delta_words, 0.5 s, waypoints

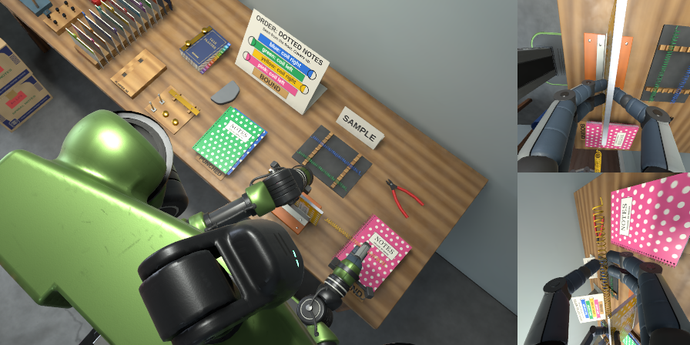R 271 1165 206, 53 59 61, -37 81 -46, 8, tips 0 -13 145, 12 12 147, -12 12 146. L 92 1184 370, -1 100 1, 68 0 73, 2, tips 0 17 143, 12 -2 145, -12 -2 145. Base. Camera 1336, -1 94 35, 100 1 0

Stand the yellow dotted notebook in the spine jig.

R left 4 up 1 away 5 cw 1 tipright 1 close 8t500505498i500495498m500495498 L left 1 down 2 tipaway 0 close 2t500482492i500515492m500514493 B500500500
